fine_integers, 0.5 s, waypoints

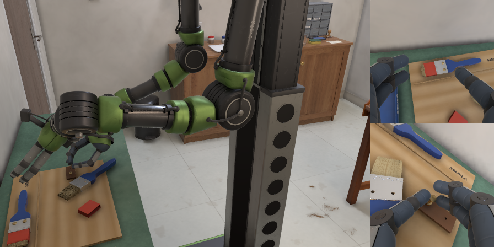R 516 -125 61, 84 30 -45, 50 -74 44, 5, tips 0 -11 145, 12 10 146, -12 12 147. L 607 146 243, 68 -18 -71, -26 -97 0, 61, tips 0 39 146, 12 -39 147, -12 -39 147. Base. Camera 472 885 677, -30 -84 -45, -94 34 -1
51625,-12509,6095,23580,10855,16018,508,0,-1117,14516,1151,1035,14610,-1152,1166,14683,60693,14571,24289,27924,-3645,11568,6062,0,3921,14601,1152,-3851,14679,-1151,-3851,14679,0,0,0

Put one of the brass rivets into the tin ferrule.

49835,-6952,5782,22699,11224,15878,253,0,-956,14438,1152,1076,14537,-1152,866,14583,60684,14620,24275,27916,-3640,11567,6128,0,3914,14606,1151,-3864,14661,-1152,-3863,14661,-2,21,2
